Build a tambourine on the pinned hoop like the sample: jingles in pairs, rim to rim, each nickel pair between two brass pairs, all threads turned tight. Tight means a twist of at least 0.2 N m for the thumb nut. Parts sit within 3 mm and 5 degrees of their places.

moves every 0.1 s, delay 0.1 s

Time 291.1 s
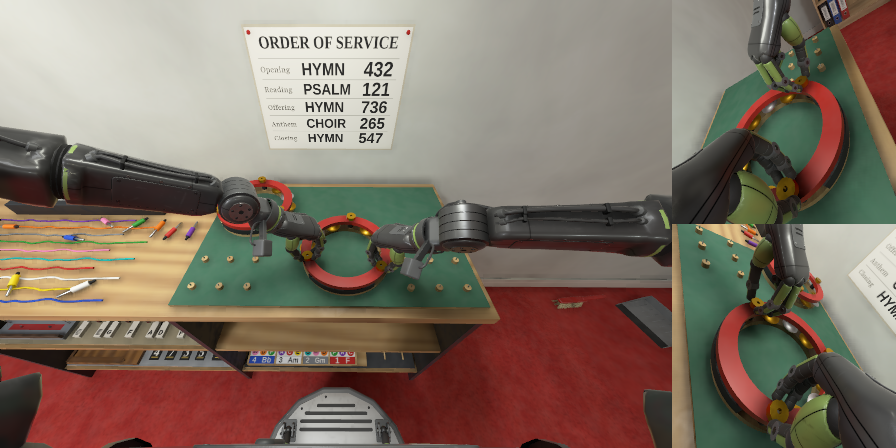C546 R527610327500600500430500572017t515532624i525564625m506562625r490543556l478542551e615540287 L482609334499600500406499466017t516469624i524439624m506436624r490457556l478458550e399527296 E500546

L500500499499529500500e497547507
L500500500500539500500e508546512
L500500500499540499500
L500500499499523499500
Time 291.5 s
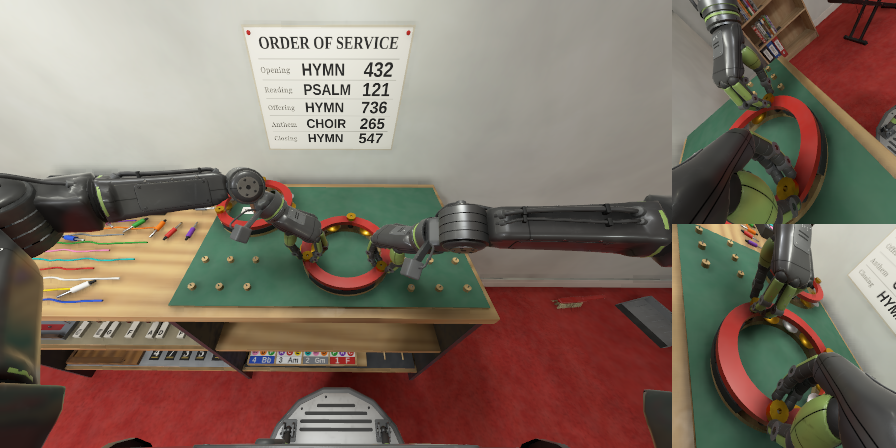C546 R528610327500600500430500572016t515531624i525564625m506562625r490543556l478542551e615540287 L482609334499600500401499512017t516469624i524438625m507436624r490457556l478458550e397547299 E500546

Lt499472488
hold
hold
L500500499500512500500
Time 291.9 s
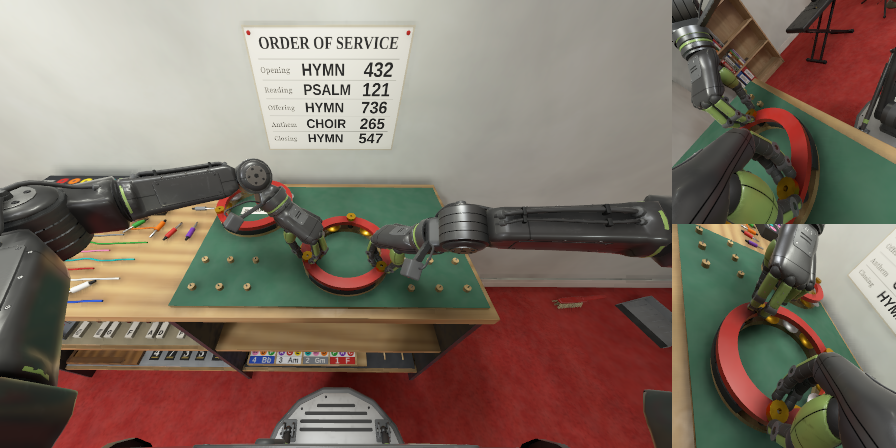C546 R528610327500600500430500572016t515531624i525564625m506562625r490543556l478542551e615540287 L482609334500600500405500532017t517468624i524438625m506436624r490457556l478458550e400550301 E500546

Rm500486494 L500500499500522500500
L500499499499525500500t497473488
L500499499500525500500e521502512
L501500499500525500500
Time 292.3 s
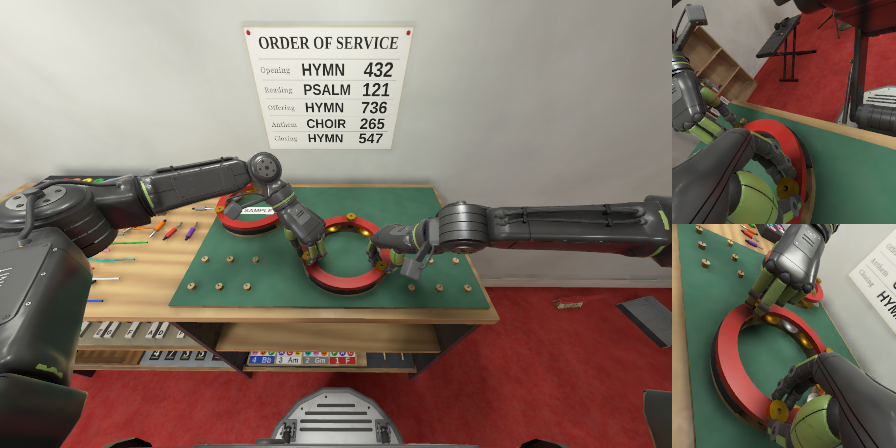C546 R528610327500600500430500572017t515531624i525564625m506562625r490543556l478542551e615540287 L482609334500600500416500554017t517468624i524438625m506436624r490457556l478458550e405552304 E500546

L501499499500524500500
L501499499500515500500
Lt493474489i498512496
hold
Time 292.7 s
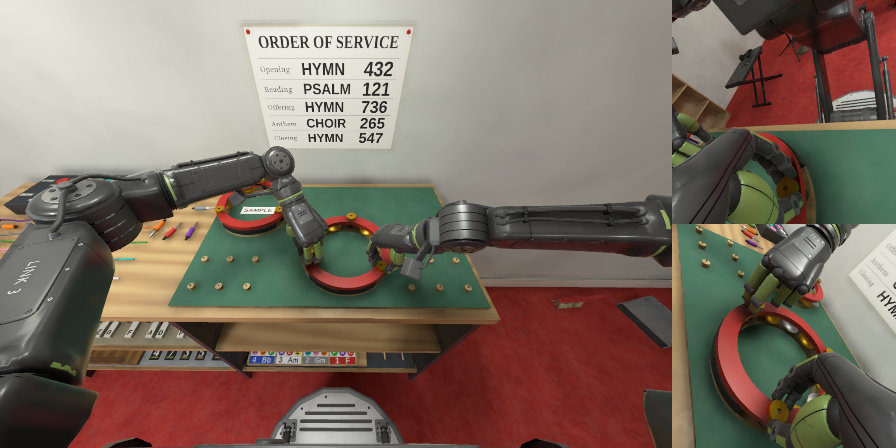C546 R527610327500600500430500572017t515531624i525564625m506562625r490543556l478542551e615540287 L482609334500600500437500577016t520467623i524438624m506436624r490457556l478458550e412553308 E500546

hold
L501499498500511501500
L501499499500520500500t491474489e521498509
L501499499500515500500
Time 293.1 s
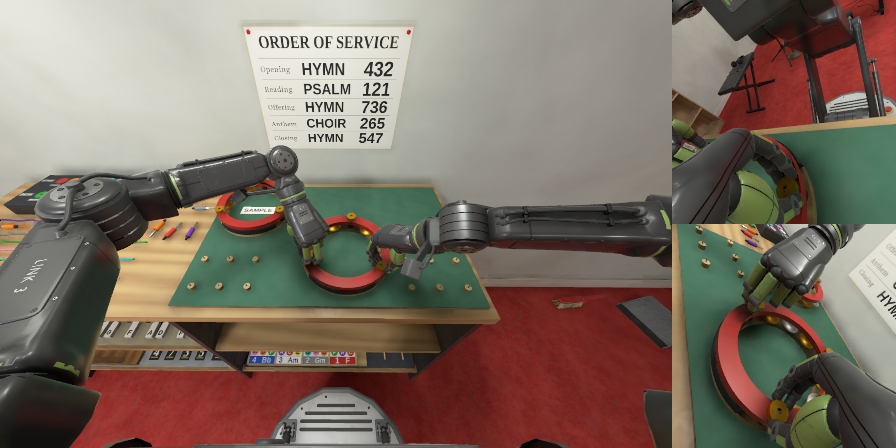C546 R528610327500600500430500572017t515531624i525564625m506562625r490543556l478542551e615540287 L482609334500600500445500583015t520468623i525439624m506436624r490457556l478458550e414553309 E500546

hold
L501499498500502500500t490474489i497510497
hold
hold
R499500499500512500500 L501499498500492500500t489474488i498511496
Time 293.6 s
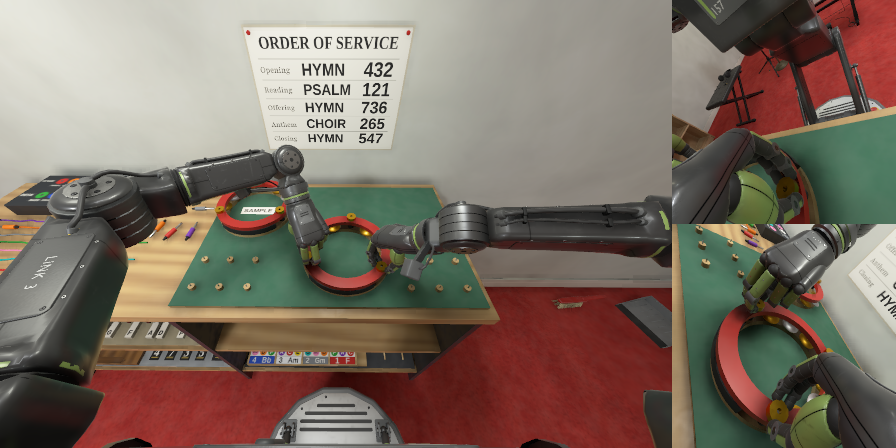C546 R528610327500600500430500572017t515531624i525564625m506562625r490543556l478542551e615540287 L482609334500600500452500588016t519468623i524439625m506435624r490457556l478458550e417552310 E500546

R499500499499523500500 L501499498500485500500
R499500499500527500500 L501499498500489500500
R499500499500528500500
R499500499500528500500e483501518 Lt492474489i498509497m500512495
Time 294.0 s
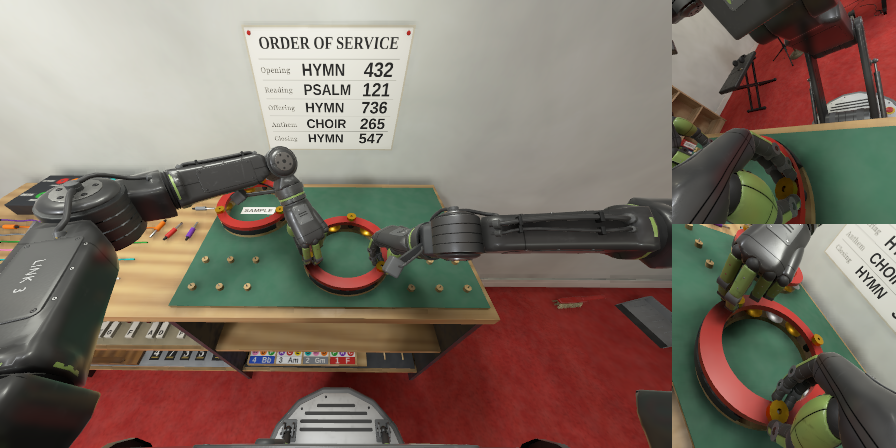C546 R528610327500600500453501588017t515531624i525563625m506562625r490543556l478542551e613543290 L482609334500600500440500580016t516468623i524440624m506434624r490457556l478458550e414553309 E500546

R499500499500528499500
R499500499500528499500
R500500500500526500500t507530487
R500500500500516500500
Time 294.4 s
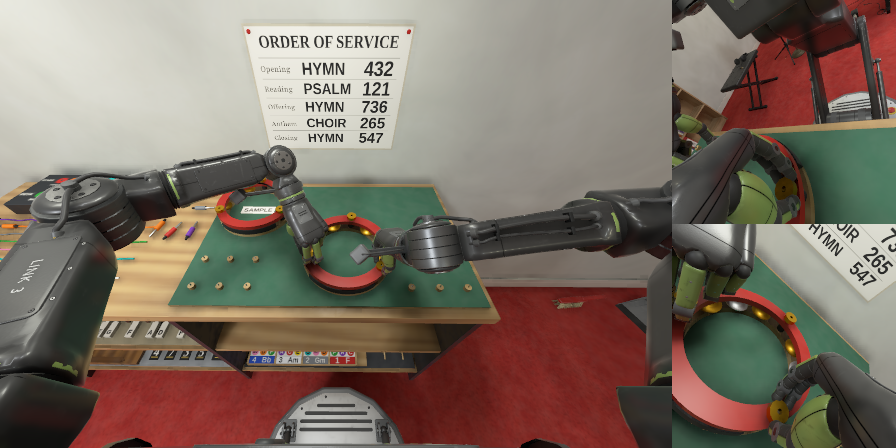C546 R527609327501600500493500600017t513531624i525563625m506563625r490543556l478542551e604543298 L482609334500600500439500579016t515468623i524440625m505435624r490457556l478458550e414553309 E500546

hold
hold
R500500499500512500500
R500501499500522500500e480501514
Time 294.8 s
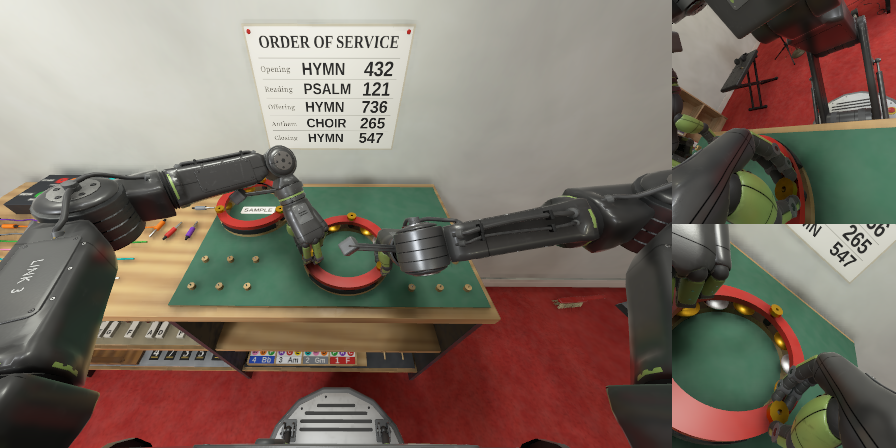C546 R527609327500600500506500600017t513531624i525563625m506562625r490543556l478542551e601543301 L482609334499600500439500579016t515468623i524440624m505435624r490457556l478458550e414553309 E500546

R499501500500525500500t509530487
R500500500499526500500
R500501500499527500500e476501513
R499501499500527500500e473491512
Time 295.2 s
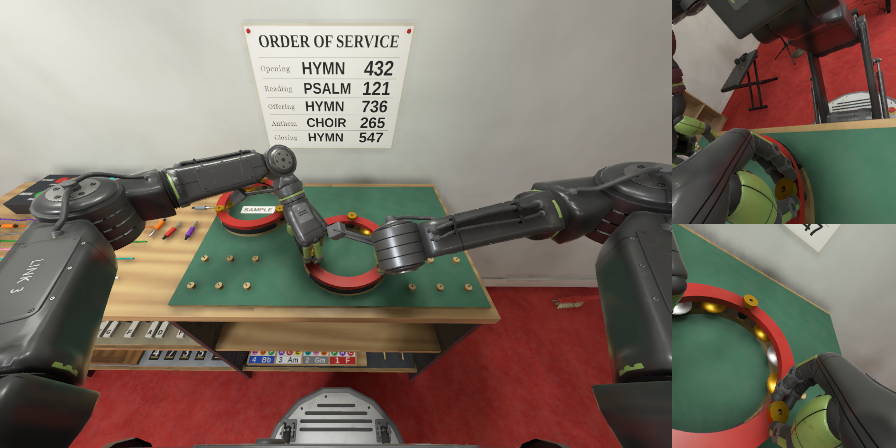C546 R527609327500600500541500591017t513531624i525562625m506563625r490543556l478542551e592544306 L482609334500600500439500579016t515468623i524440624m505435624r490457556l478458550e414552309 E500546

R500501499500526499500e474483510 Le503497500
R500501499499524499500t512531487e476484508 Lt492474488
R500501500500516500500
hold
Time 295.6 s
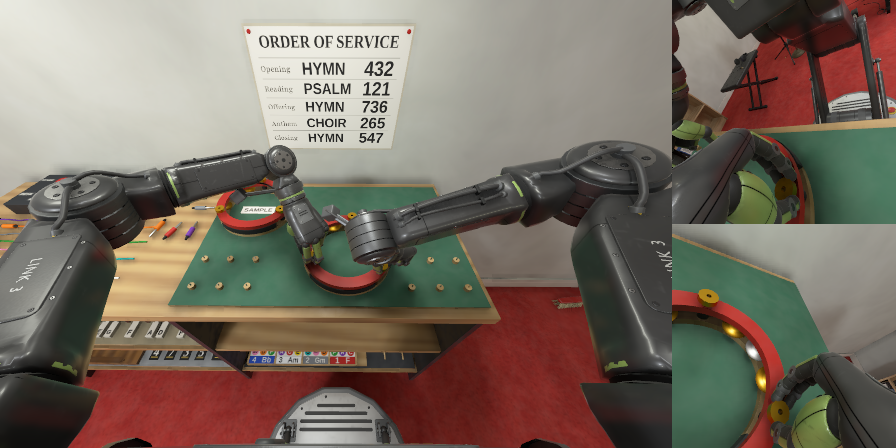C546 R527609327501600500571500570017t511531624i525562625m507563625r490543556l478542551e581539310 L482609334500600500439500579016t514468623i524440624m505434624r490457556l478458550e414552309 E500546

Rt514531487m499483493
hold
hold
R501501499499511500500t515531487e489491502
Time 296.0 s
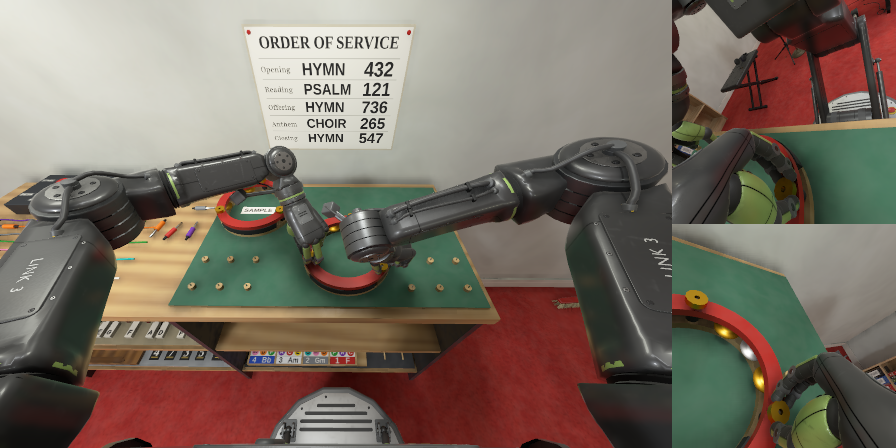C546 R527610327500600500575499566017t511531624i525562625m507564626r490543556l478542551e580539311 L482609334500600500439500579016t514468623i524441624m505434624r490457556l478458550e414552309 E500546

R501501499499519500500e482482502
R500501500500514500500 L502499499
R500500499t505530487i497488496m498483492 Lt493475489i499507497m501514494
hold
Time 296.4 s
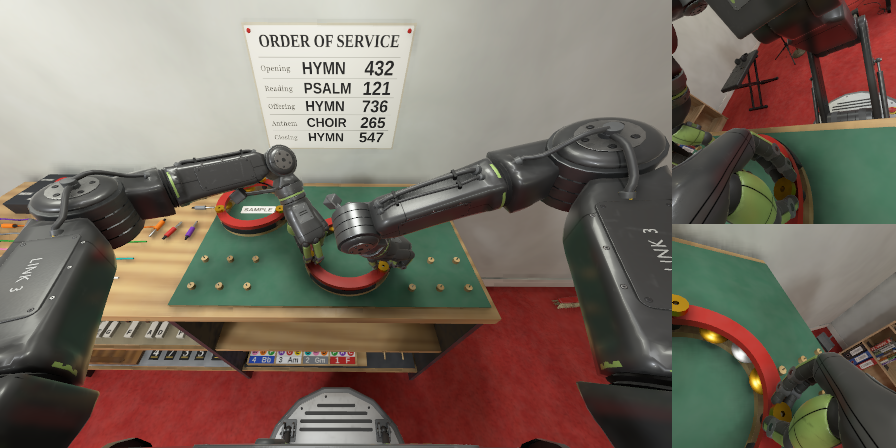C546 R527609327501600500585499552001t526541621i523555623m507561625r490543556l478542551e576534311 L482609334500600500439500579015t513467623i524441624m505433624r490457556l478458550e414552308 E500546

Rt493515493i498491497m499491496
Rm500498501 Lt497476490i499505499m500516494
Rt491489506i501500502m501509508r500497510l501498509
Rt493489505
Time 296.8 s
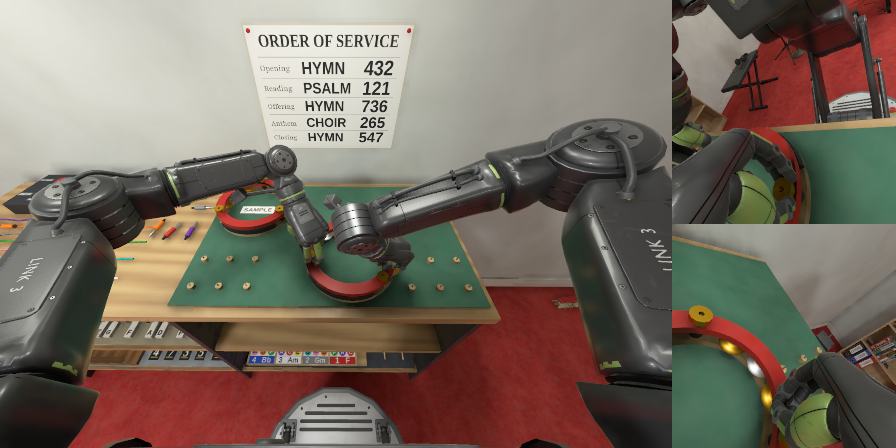C546 R527609327500600500586500552000t521548619i522557624m505547619r490543556l478541551e575534311 L482609334500600500439500579015t510467623i524443624m506432625r490457556l478458550e414552308 E500546

Rt495493503i501501500m501506503 Lt499475490
R500497499t498488501i501508500m501511500 L500499499500500500500
R500491498500497500500t499481501i501516500m500520500
R500487498500492500500m500516500
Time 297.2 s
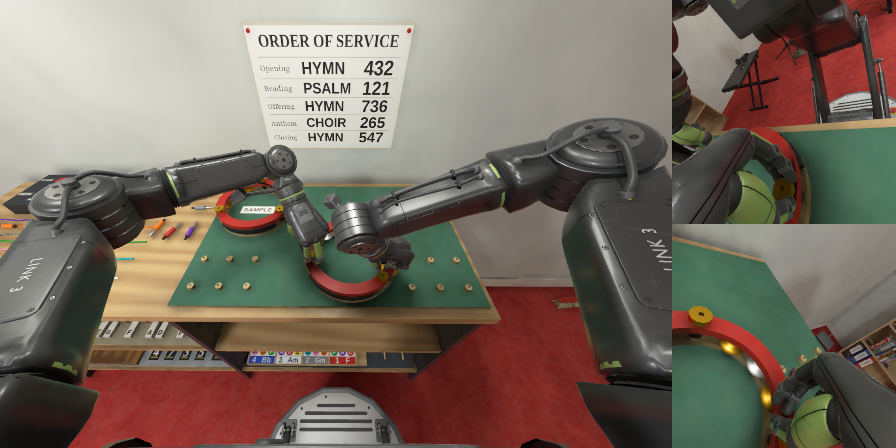C546 R527609327500600500585500552012t515534624i524562625m506561625r490540566l479539560e575534311 L482609334500600499439501579014t510467623i524443624m506432625r490457556l478458550e414552308 E500546

R501487497500481500500i500508500m500508500 Lt500476490m500517493
R501489497501471500500
R500490496501468501500e523489488
R500491494500467501500e526489485 Lt501475490
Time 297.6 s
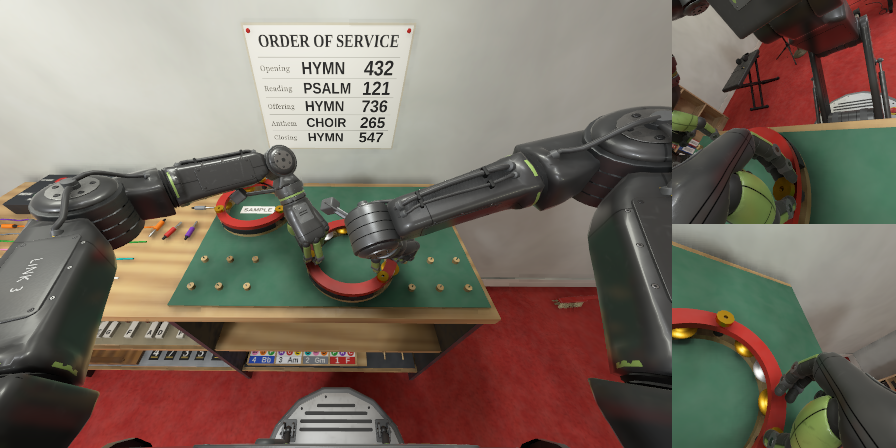C546 R527604326500600500564500577037t514521625i524573625m506573625r490540566l479539560e581530308 L482609334500600499439501579014t510467623i524443624m506432625r490457556l478458550e414552308 E500546

R500493492500467500500
R500496491501467500500
R500499490501468500500 Lt502475490
R501502490500468500500e530505481
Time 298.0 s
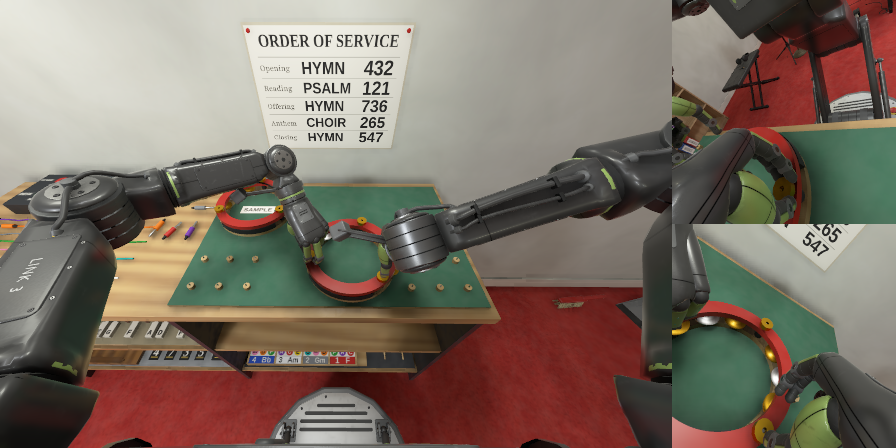C546 R527602323500600500518500598038t514520625i524573625m506573625r490540566l479539560e593527302 L482609334500600499439500579014t511467623i524443624m507432625r490457556l478458550e414552308 E500546

R501504491500469500500e531504479
R500503493500474501500
R499501496500485501500 Lt503475490i498505498
hold
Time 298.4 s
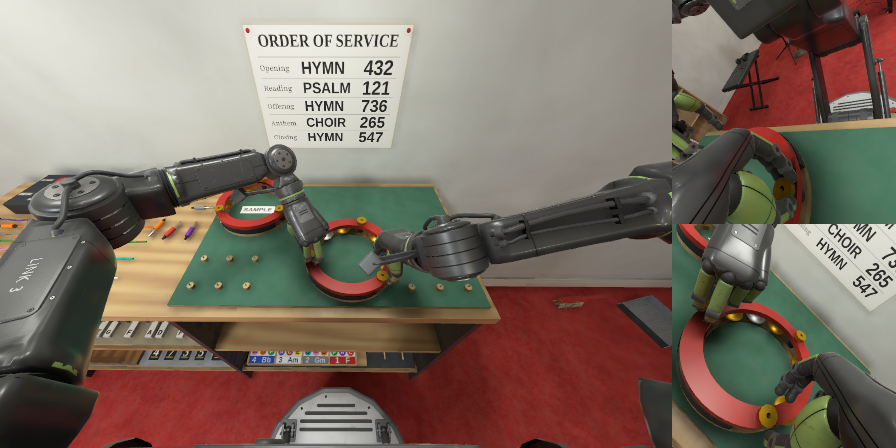C546 R527603320500600500477500597038t514520625i524573625m506573625r490540566l479539560e605529293 L482608334500600499439500579014t511467623i524443624m507432625r490457556l478458550e413552309 E500546

hold
R499503498
R498508498501500499500
R498510498
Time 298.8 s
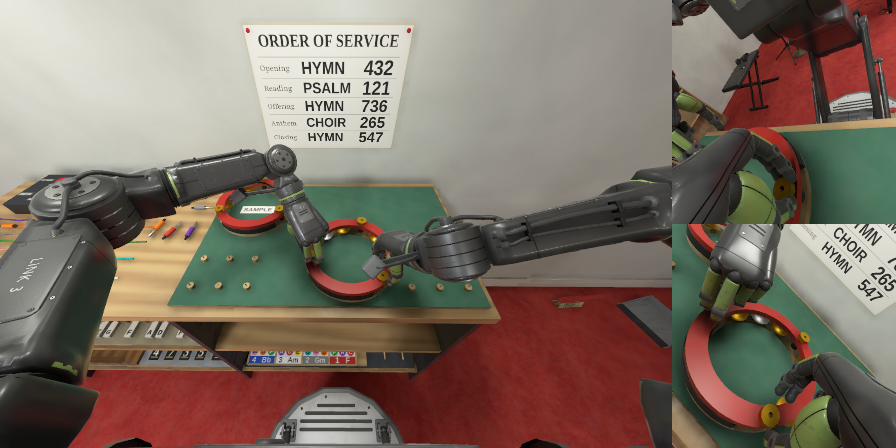C546 R527604320500600500475500597038t514520625i524573625m506573625r490540566l479539560e606530293 L482608334500600499439500579014t512467623i523442624m507432625r490457556l478458550e414552309 E500546

R499510498 Lt504475490
R499507499
R500505499
R500502499
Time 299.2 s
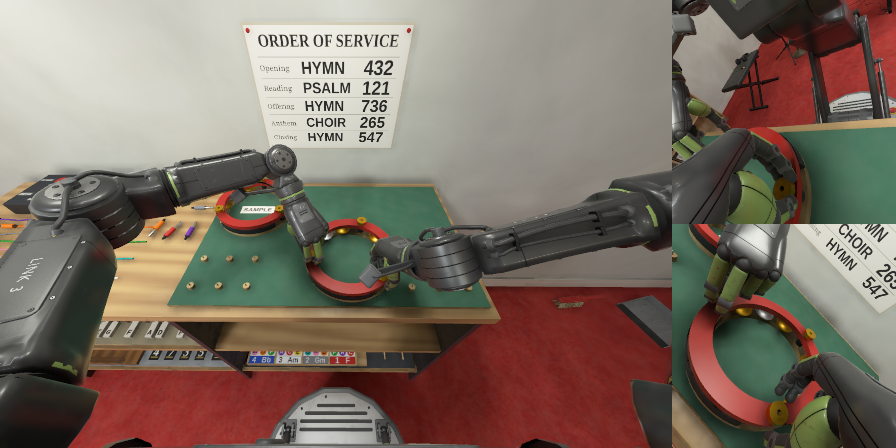C546 R526609320500600500475500597038t514520625i524573625m506573625r490540566l479539560e605533295 L482608334500600499439500579014t512467623i523442624m507432625r490457556l478458550e414552308 E500546

hold
hold
R499498499499500500500t501507499i500495500m500496500 Lt505475490
hold
Rt500506500i500495500m500496500 Lt505473489i498508498m499520492
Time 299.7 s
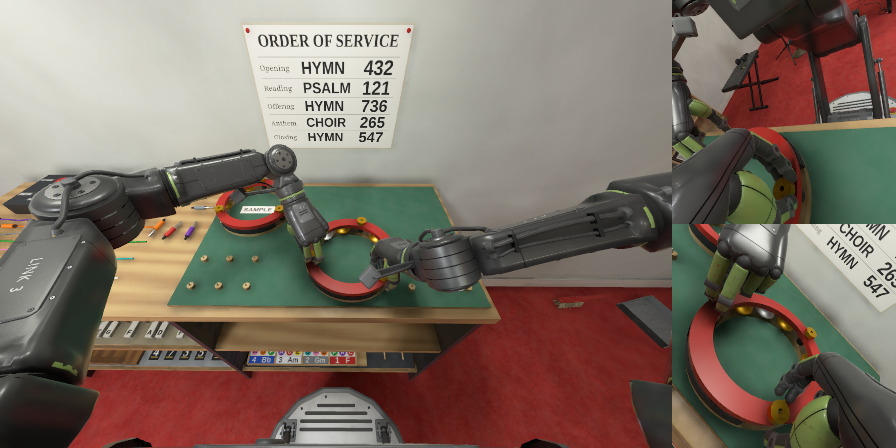C546 R527609320500600500475500597035t515522625i524572625m506572625r490540566l479539560e605533295 L482608334500600499439500579014t513466623i523442624m507432625r490457556l478458550e414552308 E500546

Rt500503500i500495500m500496500
Rt500503500i500495500m500496500
Rt500504500i500495500m500496500
R500500499i499500500m500501500
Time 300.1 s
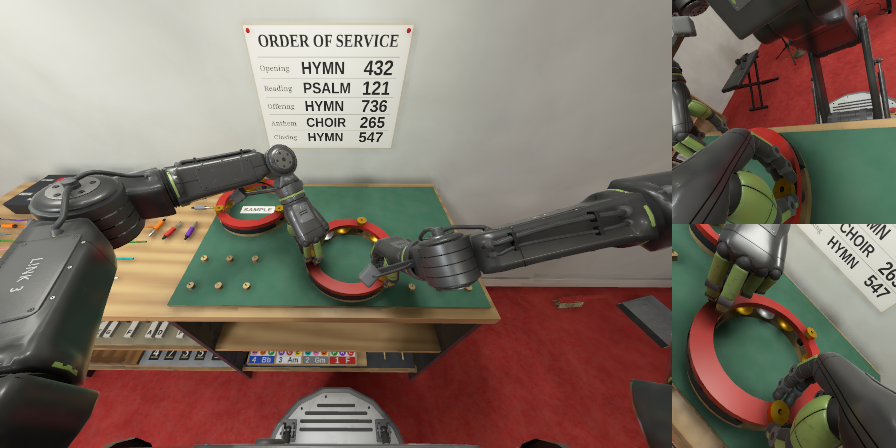C546 R526609320500600500475500597023t515528624i524566626m506567625r490540566l479539560e605533295 L482608334500600499439500579013t514466623i523443625m506433625r490457556l478458550e414552309 E500546

Rt500504499i499497499m500498499l500500499
Rt501515495i499491497m499492497r500500498l500500498
R500500499500504500500t503525490i498485495m499487495r500500497l500500497
R500501499500522500500t503528488i497484494m499486494r500500497l501500497e481500516
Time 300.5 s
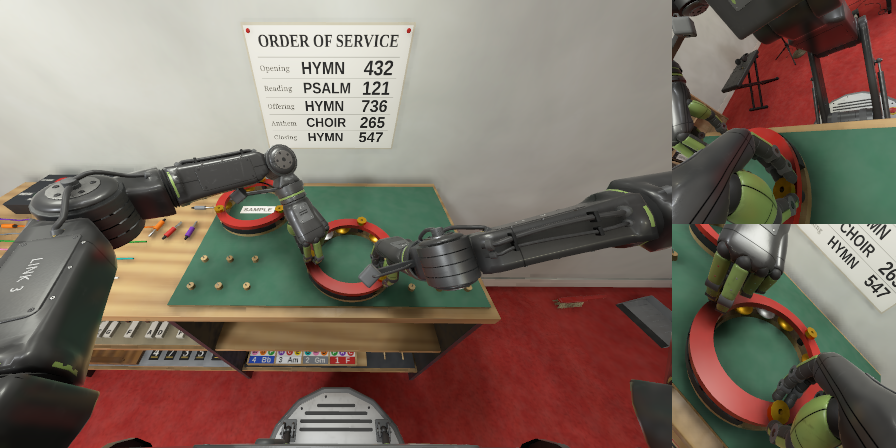C546 R527609320500600499476501597018t515531624i524564625m506565624r490540565l479539559e605533295 L482608334500600499439500579013t515466623i523443625m506433625r490457556l478458550e414552309 E500546

R499500499500537500500i497484495r500500497
R499500500500528500500t505527489i497483494r500500497l501501498
Rt509527490m500486495r500500497l500500498
Rt512528489i497486495r500500497l500500498
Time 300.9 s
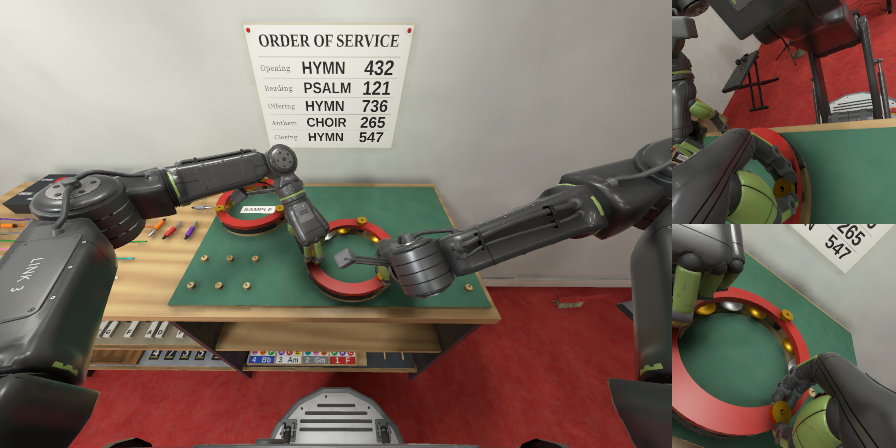C546 R526609320499600500513500599016t509532623i524562625m505564624r490540561l479540555e596534302 L483608334500600499439501579013t515466623i523443625m506433625r490457556l478458550e414552309 E500546

hold
R501500499t512528488r500501498l500501498
hold
R501500499500502499500t513528488r500501498l500501498
R500500499500509499500 Lt502474489i499507497m499520491
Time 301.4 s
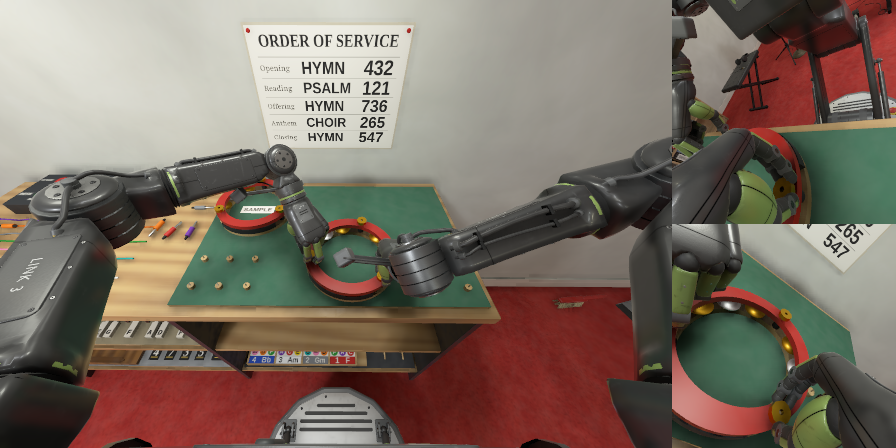C546 R526609320499600500513500599016t510532623i524562625m506564625r490541558l478541553e595534303 L482608334500600499439500579013t515466623i523443625m506433625r490457556l478458550e414552309 E500546

R500500499499516500500i497484494r500501499l500501499e485500509
R500500499499519500500
R500500499499520500500t514528489m499486494r499502499
R500500499500520500500
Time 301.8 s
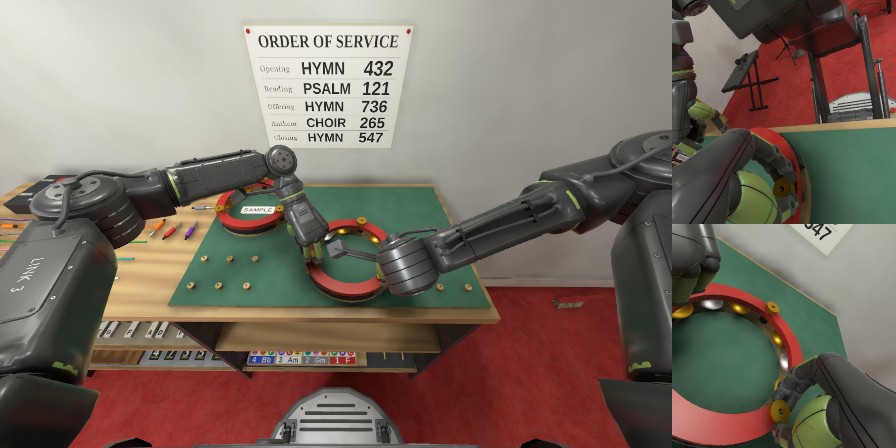C546 R526609320500600500532500595016t509532623i524562625m506564625r490542556l478542551e589535306 L482609334500600499439500579013t515465623i524443624m505433625r490457556l478458550e414552309 E500546

R499500499500519500500t516528488
R498500499500512500500i496483494m500490495
hold
Rt518528488i496482493
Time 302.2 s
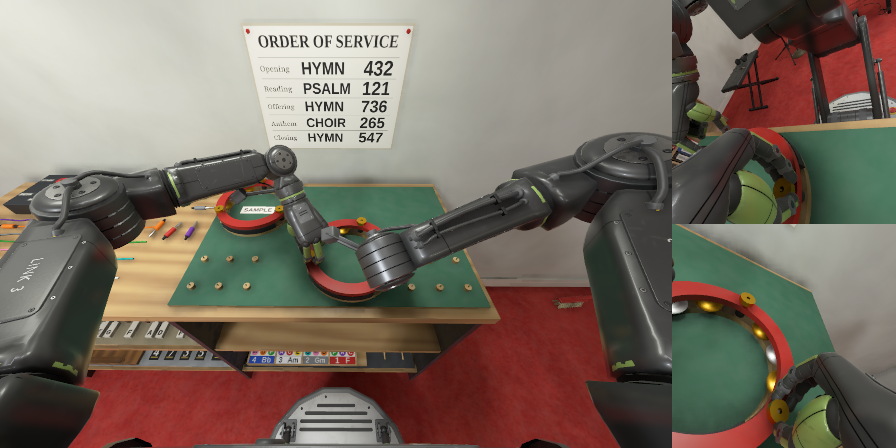C546 R527609320500600500554500584014t509533623i525563625m505561624r490543556l478542551e584537309 L482609334500600499439500579013t515465623i524443624m505433625r490457556l478458550e414552309 E500546

hold
hold
R500499499t519528488i495481493m501491496
hold
Lt501474489i499506498m500521490
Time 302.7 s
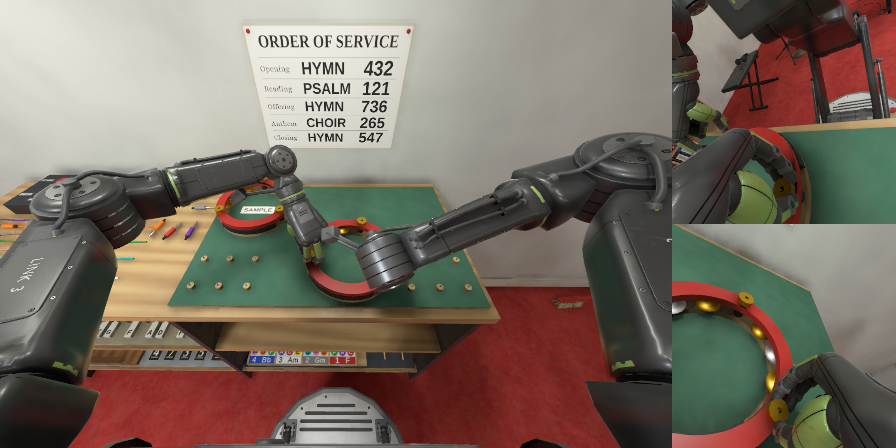C546 R527609319500600500555500584015t510533623i525564626m505561624r490543556l478542551e584537309 L482609334500600499439500579013t515465623i524443624m505433625r490457556l478458550e414552309 E500546

hold
Rt512518494i498488496m500495498 Lt500484494i499503499m500513495
Rt502503500i500498500m500499500 Lt500497500i499501500m500502500
Rt500498500i500502500m500502500 Lt500502500i500498500m500498500
Rt500496500i499504500m500504500 Lt500503500i500496500m500496500
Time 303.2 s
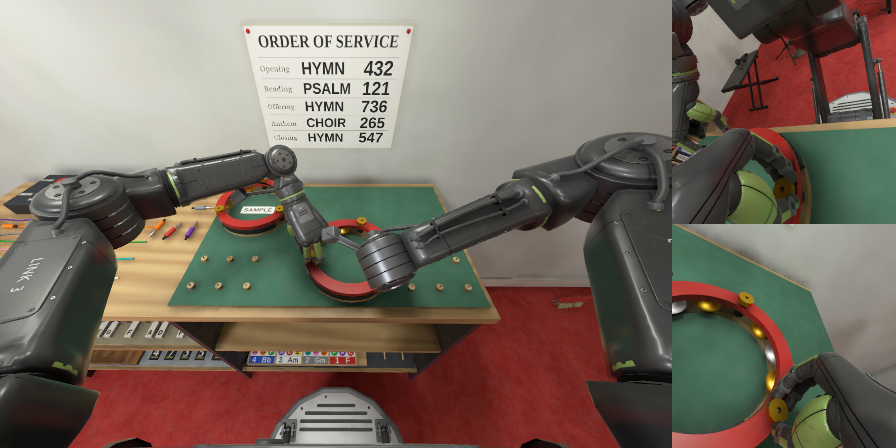C546 R527609319500600500554500584017t510532623i525565626m506562624r490543556l478542551e584537309 L482609334500600499439500579015t514467624i524442625m505432625r490457556l478458550e414552309 E500546

Rt502491500i499507499m500508500r500499501l500499501 Lt500508500i500489500m500492500r500501501l500501501
Rt504488500i499509499m500512500r500499502l500500503 Lt501512500i501484500m501489500r500503503l501503503
Rt504492501i500506500m501509501r500498506l500499504 Lt501509500i500488500m501495500r500502506l500501504
R500499499t503497501i500501500m501503501r500499504l501497504 Li500495500m501502500l500501503
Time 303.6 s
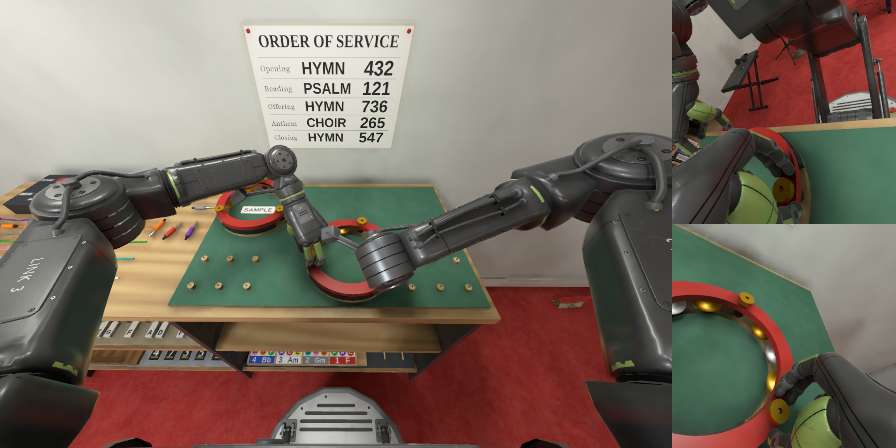C546 R527609319500600500555500584037t513521623i524574625m506573624r490542558l478541553e584537309 L482609334500600499439500579037t515477624i524429625m506422625r490460558l478460553e414552308 E500546

Rr501497504l501498504 Lr500500503l501501505
Rr500498503l501499503 Lt500501501i500501501m500504501r500500502l501501504
Rr500499503 Lm500502500r500500502l501500504
Rl501500502 Lr500500502l500500502
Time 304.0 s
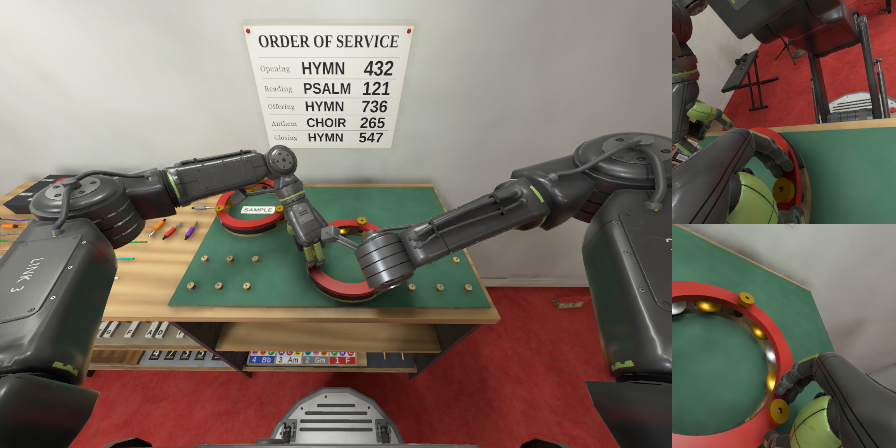C546 R527609319500600500555500584038t515520624i524574625m507573625r490539564l478539558e584537309 L482609334500600499439500579039t515480625i524427626m506426626r490460563l479461558e414552309 E500546

Lr500500502
Rr500501501l500500501 Lr500500502
Rr500501501
Rr500501501 L501499499
L502499498
hold
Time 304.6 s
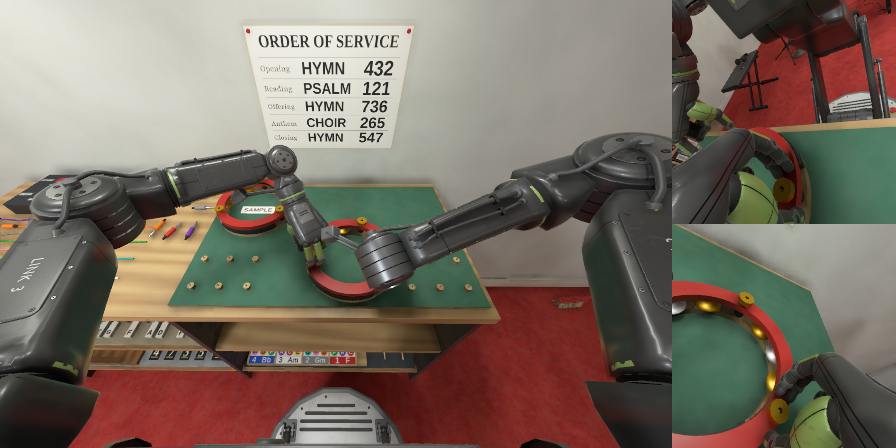C546 R527609319500600500555500584038t515520624i524574625m507573625r490540566l478539560e584537309 L482609334500600499439500579038t515480625i524427626m506427625r490460566l478461559e414552309 E500546

L500499499
hold
R501498499 L500498499
R500494499 L500493499
R500487500 L499485499
R502478502 L495474500500493500500
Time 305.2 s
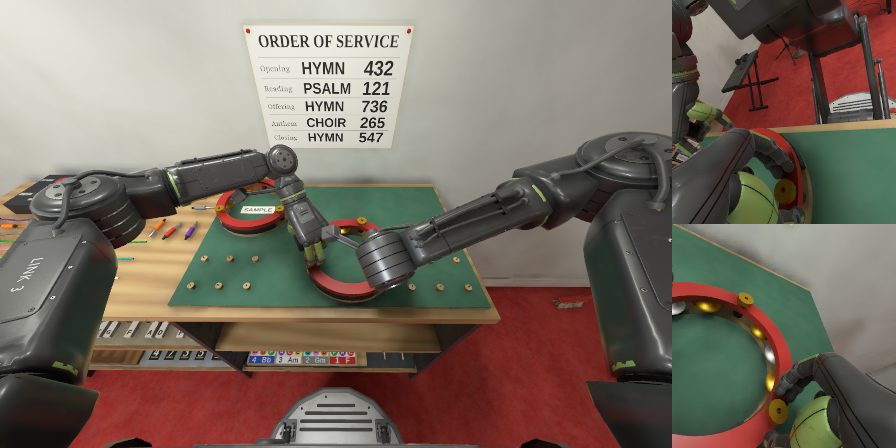C546 R527608319500600500555500584038t515520624i524574625m507573625r490540566l478539560e584536308 L483608334500600499439500579038t515480625i524427626m506427625r490460566l478461559e414551309 E500546

R506470503 L491465500500485500500
R512464506 L483461501501479500500e474479486
R517461510 L474461502500475500500e467477479
R525468516 L464471504500473500500
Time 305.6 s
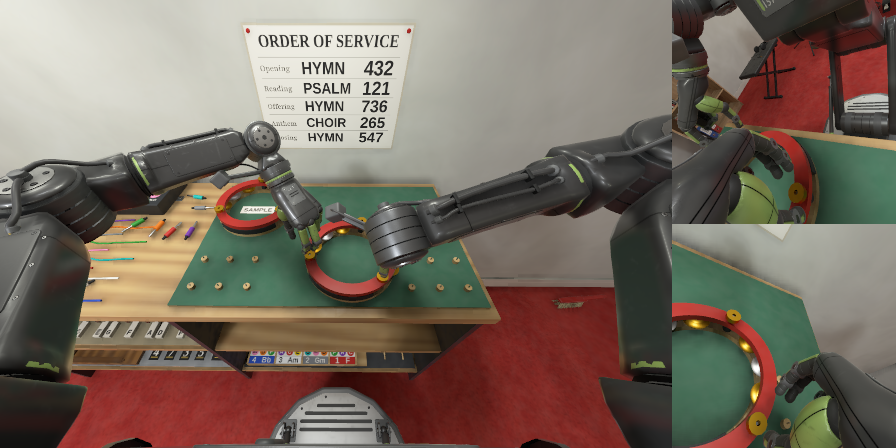C546 R530596321500600500555500584038t515520624i524574625m507573625r490540566l478539560e589529304 L478594334500600500425500566038t515480625i524427626m506427625r490460566l478461559e406544304 E500546

R533479522 L455483505500473500500
R537490525e532501476 L451494506500473500500
R539498525 L450499506500474500500
R535501522 L454502505500476501500
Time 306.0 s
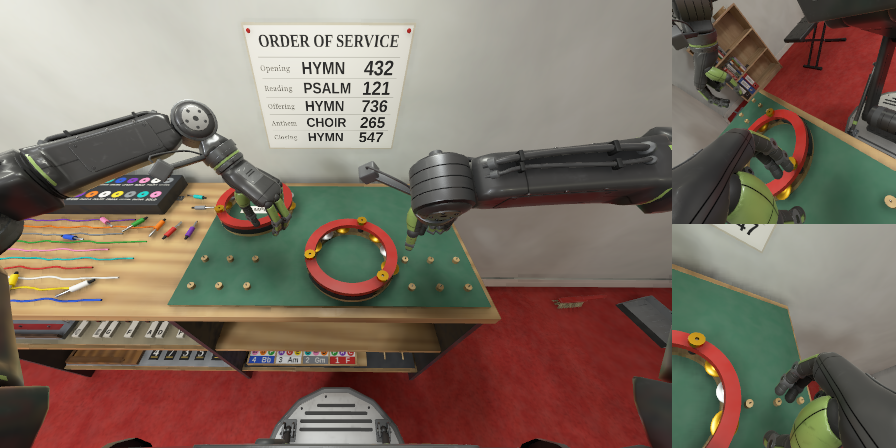C546 R543586331499600499555501583038t515520624i524574625m507573625r490540566l478539560e604527294 L459585337500600500404500529038t515480625i524427626m506427625r490460566l478461559e389541291 E500546

R530504519 L460503504500479501500
R523503514 L470503504500484500500e485501479
R516502509 L480503502500489500500
R509501505 L489501501500494501500
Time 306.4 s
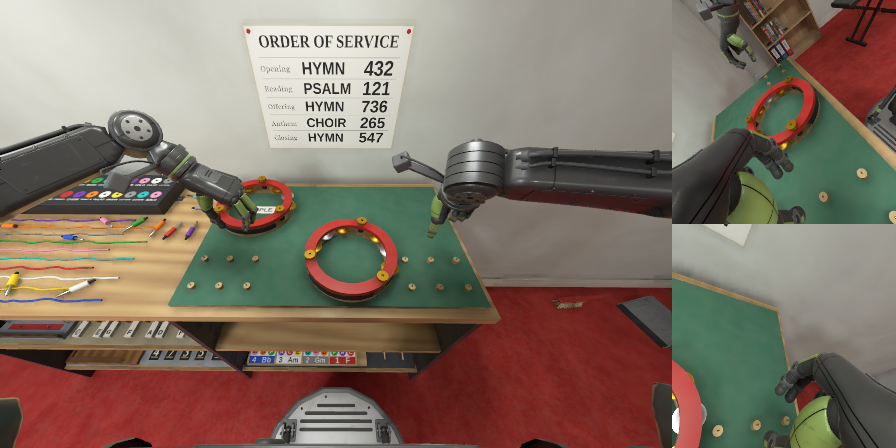C546 R556588340500600499555501583038t515520624i524574625m507573625r490540566l478539560e613531287 L442587340500600500400500497038t515480625i524427626m506427625r490460566l478461559e379543278 E500546

hold
hold
hold
hold
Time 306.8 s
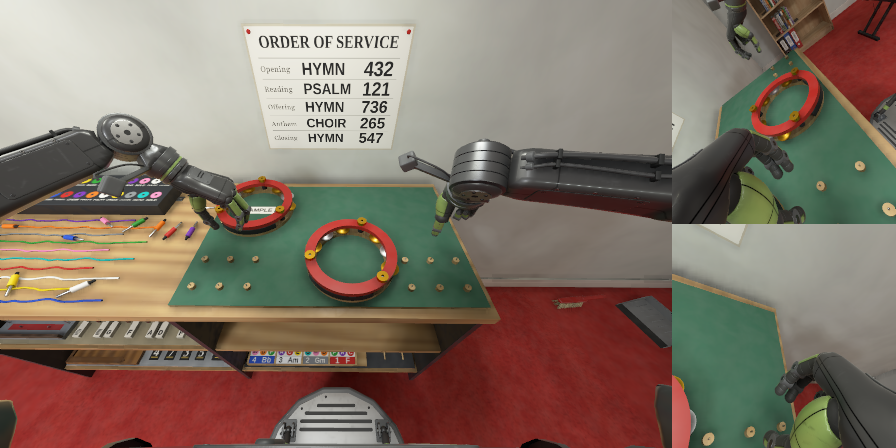C546 R559589341500600499555501583038t515520624i524574625m507573625r490540566l478539560e614532286 L439588340500600500400500492038t515480625i524427626m506427625r490460566l478461559e377543276 E500546

hold
hold
hold
hold
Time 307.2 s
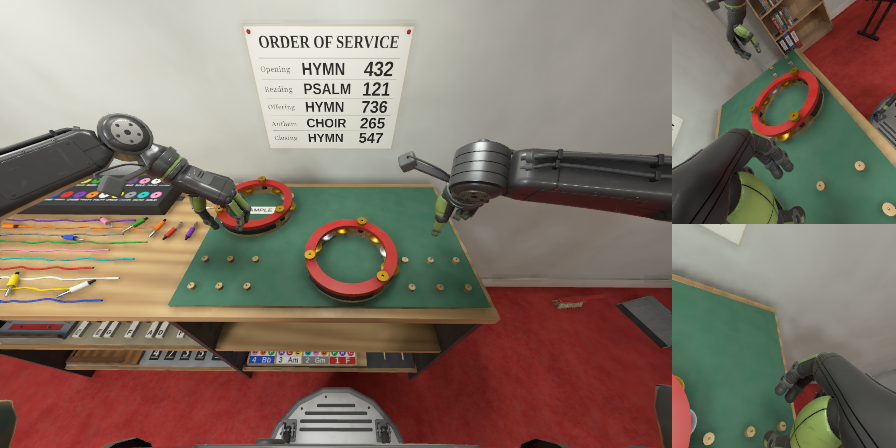C546 R559589341500600499555501583038t515520624i524574625m507573625r490540566l478539560e614532286 L439588340500600500400500492038t515480625i524427626m506427625r490460566l478461559e377543277 E500546

hold
hold
hold
hold
